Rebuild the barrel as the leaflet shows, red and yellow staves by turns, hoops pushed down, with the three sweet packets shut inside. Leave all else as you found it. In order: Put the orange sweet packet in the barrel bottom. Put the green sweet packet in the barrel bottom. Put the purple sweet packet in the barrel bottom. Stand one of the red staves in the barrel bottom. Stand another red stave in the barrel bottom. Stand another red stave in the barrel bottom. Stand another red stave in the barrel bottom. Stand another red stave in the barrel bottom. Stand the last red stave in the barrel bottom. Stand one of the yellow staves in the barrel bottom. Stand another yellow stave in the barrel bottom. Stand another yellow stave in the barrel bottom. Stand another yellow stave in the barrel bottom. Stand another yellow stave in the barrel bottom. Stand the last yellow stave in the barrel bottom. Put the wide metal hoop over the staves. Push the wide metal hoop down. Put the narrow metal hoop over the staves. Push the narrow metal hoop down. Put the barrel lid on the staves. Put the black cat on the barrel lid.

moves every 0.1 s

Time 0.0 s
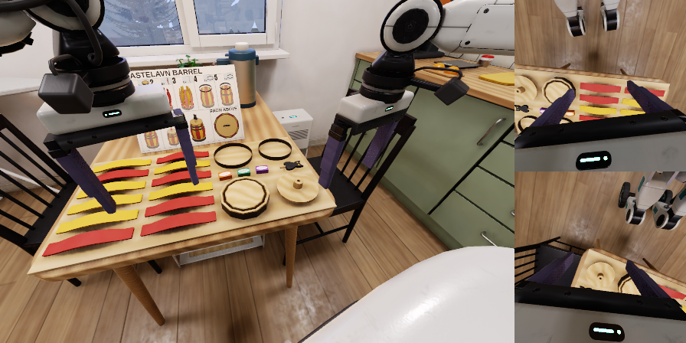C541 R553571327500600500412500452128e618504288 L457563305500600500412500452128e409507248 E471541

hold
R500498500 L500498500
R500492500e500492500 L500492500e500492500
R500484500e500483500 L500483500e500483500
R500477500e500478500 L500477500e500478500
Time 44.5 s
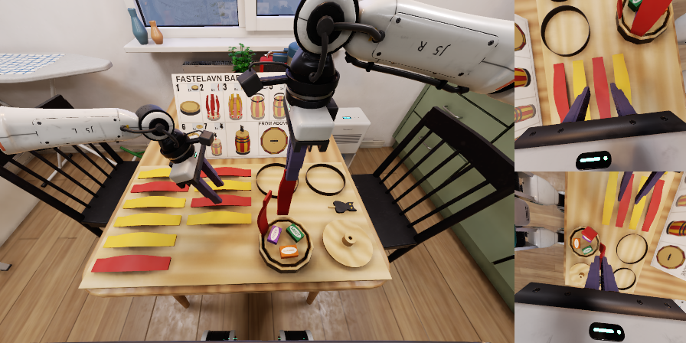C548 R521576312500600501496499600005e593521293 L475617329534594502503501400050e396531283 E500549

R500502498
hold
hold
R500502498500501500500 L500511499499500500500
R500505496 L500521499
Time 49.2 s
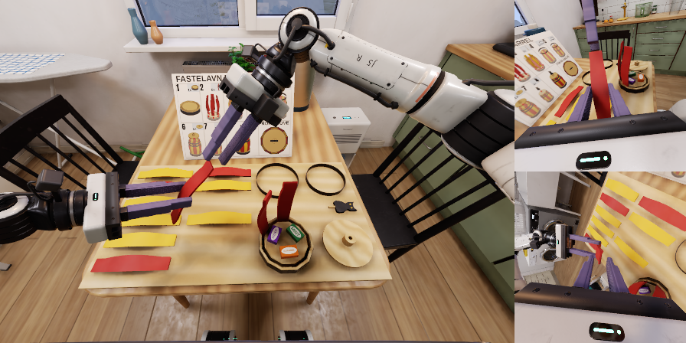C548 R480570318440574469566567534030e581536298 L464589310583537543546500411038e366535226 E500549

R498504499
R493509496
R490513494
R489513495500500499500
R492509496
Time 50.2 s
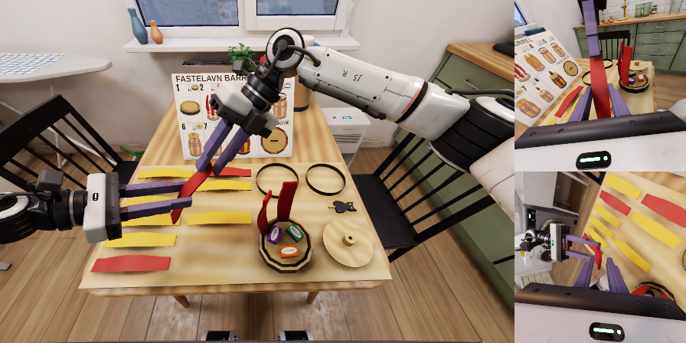C548 R475576316441575470566566534030e579538298 L464589310583537543546500411038e366535226 E500549

hold
hold
hold
hold
hold
hold
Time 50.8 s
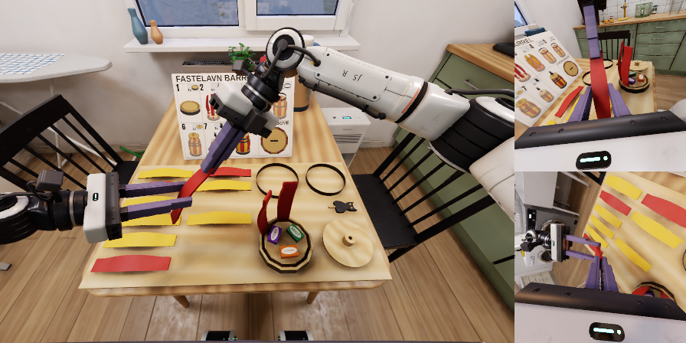C548 R475576316441575470566567534005e579538298 L464589310583537543546500411038e366535226 E500549

L500500500500500500520
hold
hold
hold
hold
hold
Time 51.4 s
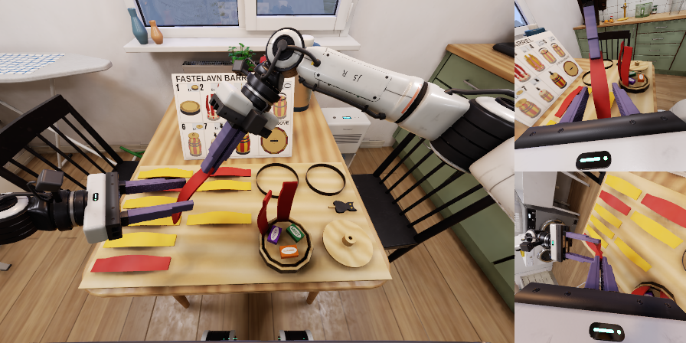C548 R475576316441575470566566534005e579538298 L464589310583537543546500411058e366535226 E500549

R502501501501500497500 L494498499499501502500
R507504503503500493500 L484495498499502503500
R509505495505497491500 L482496506498504506500
R508504478506492490500 L489502520497506511500
R507502465506488490500 L496508531496508515500
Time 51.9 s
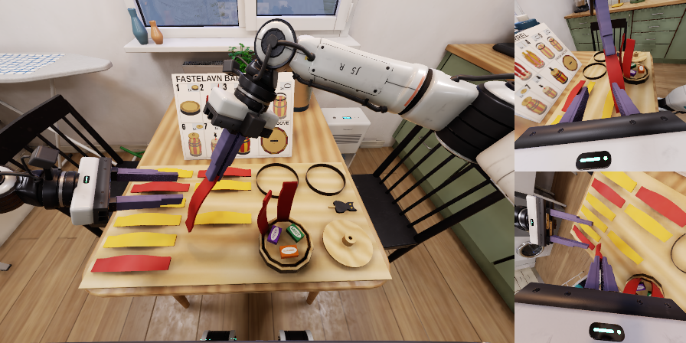C548 R479578310455585473572553545005e578533298 L457589315580549535539502408058e366535227 E500549

R508500457506485492500 L499509534496508516500
R512499455505484493500e500485499 L501511534496507516493e512500550
R517498458505483493500 L505515534497507516500
R522498462505483494500 L510520534497507516500
R525498467505484494500 L515525534496507516500
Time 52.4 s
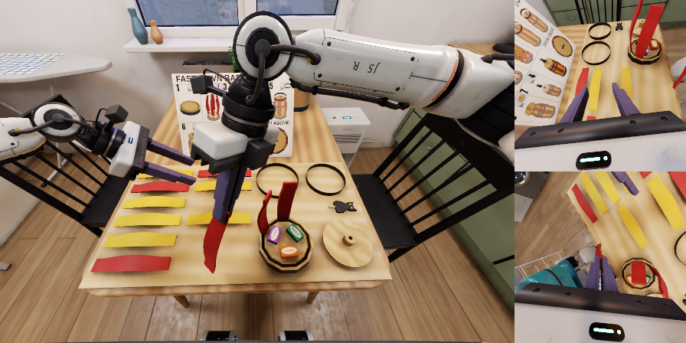C548 R488578287475593473560537571005e579526298 L460598334565573518523504403055e374537256 E500549

R529498473506484494500 L519527534497507516500
R531498479506483495500 L520528534497508516500
R531497483506483495500 L519528534497508516500
R529497486507484496500 L519528535497507516500
R526498487507484496500 L517525531497506514500
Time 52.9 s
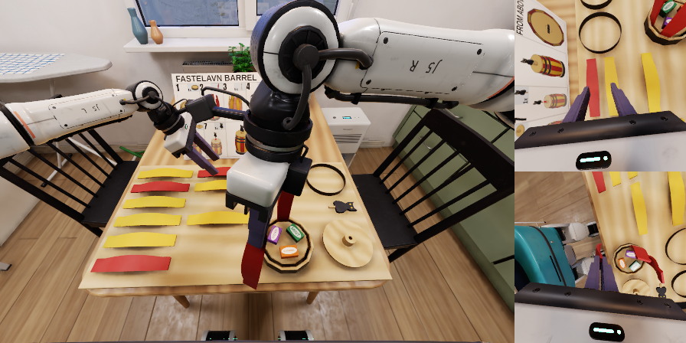C548 R505576277491598481537521591005e584521296 L471613353542591504507501400051e400538286 E500549

R524498488507484496500 L514520524498505511500
R523498489508484497500 L509513515500504507500
R524497492508484498500 L504506506
R523497495508484498500 L500502501501500501500
R523498499508484498500
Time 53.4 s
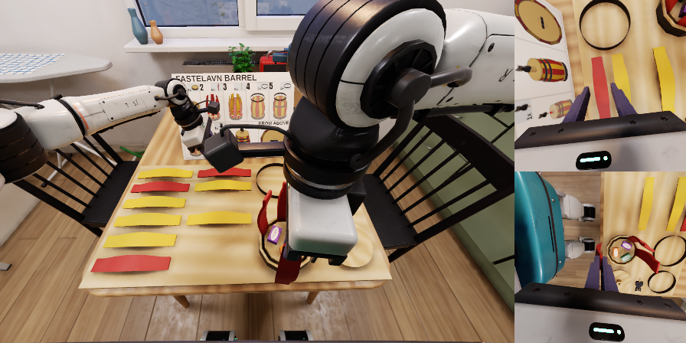C548 R518575273499600496507504600005e590517293 L474617359534594501502500400051e416539293 E500549

R519500507506487499500
R511504517503493500500
R504506518501497500500
R501505511
R500502504
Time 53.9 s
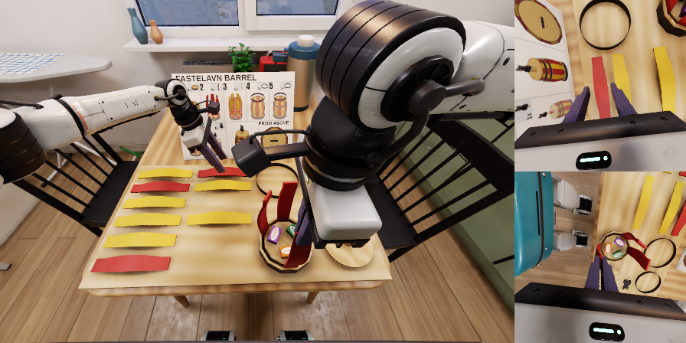C548 R522577279500600500497500600005e596520291 L474617359534594501503500400051e416539293 E500549

hold
hold
R499502502 L500510500
R499503504 L500521500
R499504503499501501500 L501525500499499500500
R499505501 L501521501
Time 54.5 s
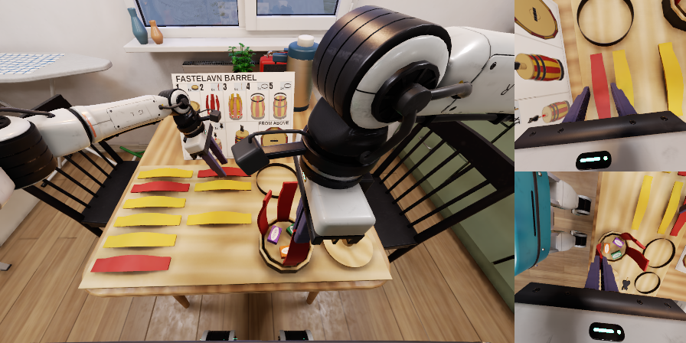C548 R522578280499600500497500600005e596521291 L474624359534594501503500400051e418543293 E500549

R500507500500500500500 L500512500
R500510500
R500513500
R500514500
R500509500
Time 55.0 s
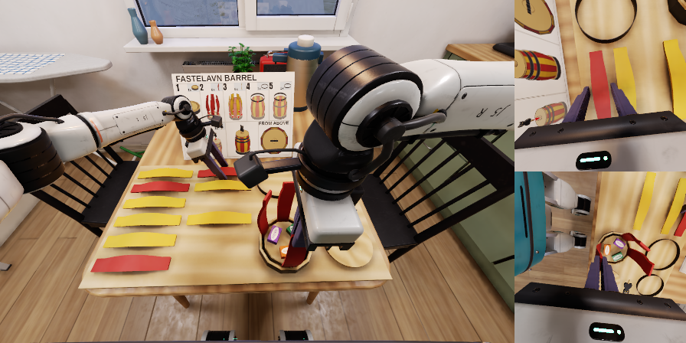C548 R522584281499600500497500600005e596524292 L474627359534594501503499400051e418545294 E500549

R500503500
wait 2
R500503500500500500519 L500500500500500500460
L500500500500500500460
L500500501500500500460
L500500501500500500460
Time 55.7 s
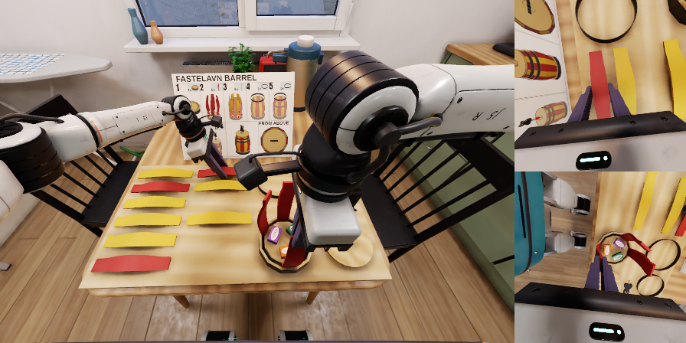C548 R522585281500600500497500600012e596524292 L474627359534594501504500400038e418545294 E500549

L501500500500500500490
L501500500500500500490
R500492499 L500493500500500500490
R500479500 L500481499
R496473503502497502506e499481497 L499471495499502497500
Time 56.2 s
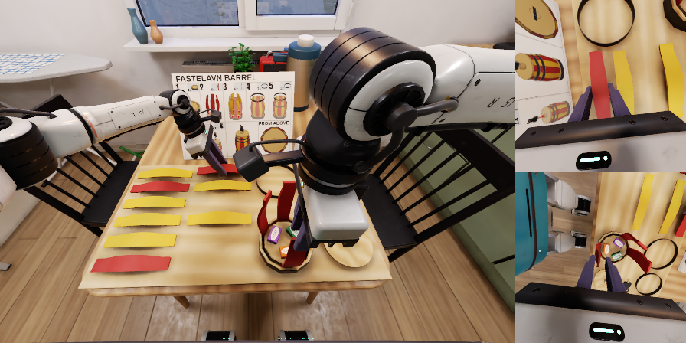C548 R522579281499600500497500600030e596522292 L474622359535594501503500400038e417543293 E500549

R488475508504492504500e497485499 L497467487498505492500
R483480513506488506500 L495471480497507488500
R481487514507486507500 L495479476496508486500
R481492514507486507500 L496484474496509485500e476504486
R480494514507486507500 L495484475496509485500
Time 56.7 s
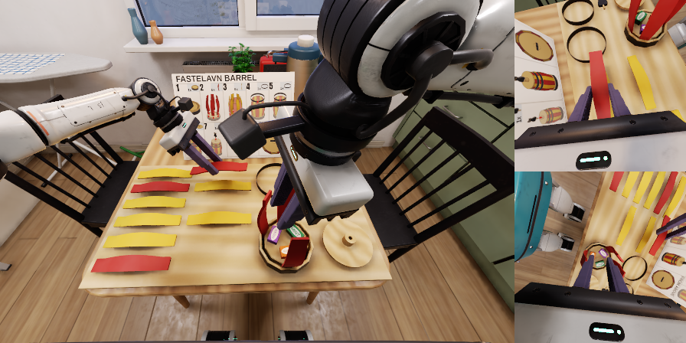C548 R512571288486598510474486595030e595519292 L472609347555583490488496401038e404541287 E500549

R480493514507486507500 L494484475496509485500
R480492513507486508500 L494484475496509485500
R480494513507486508500 L494484475496509486500
R480495513508486507500 L495484475496509486500
R480497514509487506500 L494484474496509485500
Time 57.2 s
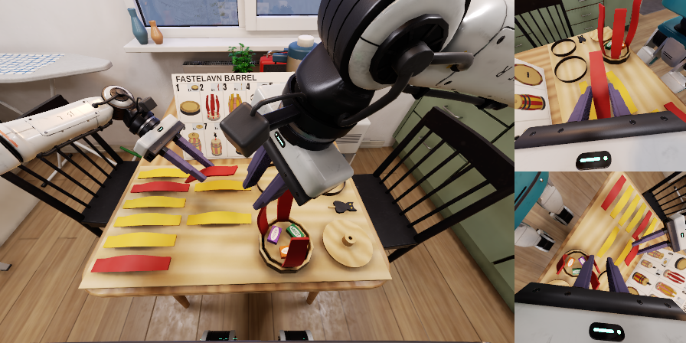C548 R501568295469593518452468582030e594522293 L468600333573564474470495405038e395545281 E500549

R480500514510487506500 L493484474496509485500
R481502514511487506500 L493483475496508486500
R481503513511488505500 L493482476497508486500
R481504513511488505500 L493485478497508487500
R481504513511488505500 L495489482497507490500
